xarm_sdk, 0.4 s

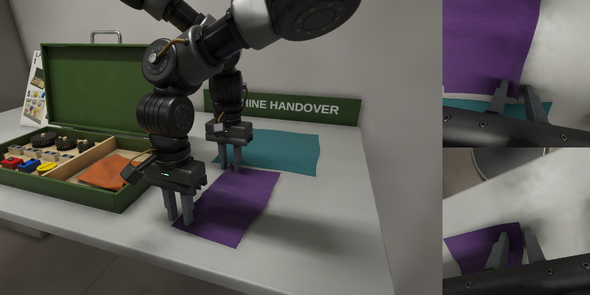R 300 47 14, 0 -4 -100, -13 99 -4, 27. L 524 76 14, 1 -4 -100, -13 99 -4, 28. Base. Camera -8 -280 367, 73 53 -42, 58 -82 -2
right.set_servo_cartesian([300.3, 46.9, 13.9, -177.7, 0.0, -172.5])
right.set_gripper_position(209)
left.set_servo_cartesian([524.4, 76.2, 13.8, -177.6, 0.4, -172.5])
left.set_gripper_position(216)
base.move(0.0, 0.0, 0.0)

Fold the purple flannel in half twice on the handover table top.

right.set_servo_cartesian([301.3, 40.8, 11.8, -177.7, 0.0, -172.5])
right.set_gripper_position(125)
left.set_servo_cartesian([525.1, 71.3, 12.8, -177.7, 0.2, -172.5])
left.set_gripper_position(138)
